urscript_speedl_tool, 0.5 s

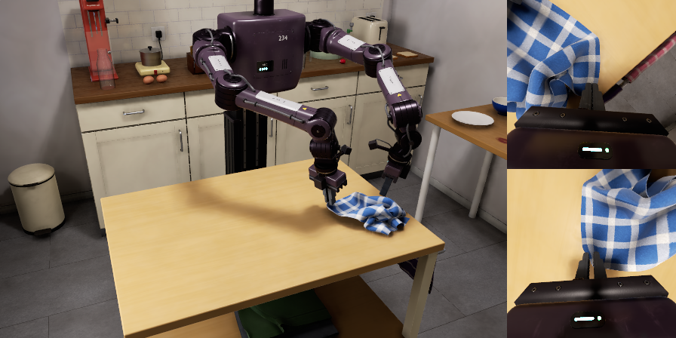R 242 736 1186, 19 96 18, 67 1 -74, 7. L 424 735 1233, -18 98 10, 45 0 89, 1. Base. Camera 1597, 0 47 88, 100 0 0

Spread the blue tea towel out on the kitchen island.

speedl(in_tool([0.000, 0.000, 0.000, 0.00, 0.00, 0.00]), a=5) # right
rq_move(252) # right
speedl(in_tool([-0.004, -0.010, 0.022, 0.00, -0.14, 0.10]), a=5) # left
rq_move(190) # left
set_base([0.000, 0.000, 0.000])
